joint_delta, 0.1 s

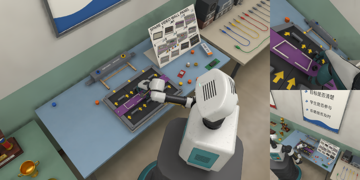R joints -15 25 117 -1 -71 43, 362 -377 41, -1 -2 -100, 87 -50 0, 53, tips 15 13 125, 23 81 125, 6 81 125, -10 43 56, -22 41 51. Torso joints 398. Base. Camera 120 474 1367, 19 -54 -82, -95 -32 -1

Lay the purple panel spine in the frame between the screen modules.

R500500500500499500499t500499500i500501501m500501500r500500500l501499501 B500500500
